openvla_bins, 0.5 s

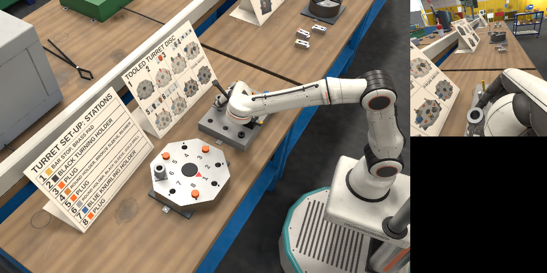R 64 -151 1538, -49 14 86, 65 -59 47, 18, tips 20 39 176, 21 93 178, 10 64 90, -14 60 80, -31 59 72. Base. Camera 1223, -1 -62 -78

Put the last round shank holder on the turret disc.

118 118 91 129 98 91 6 128 128 128 128 128 128 128 128 127 128 129 128 128 128 128 128 128 128
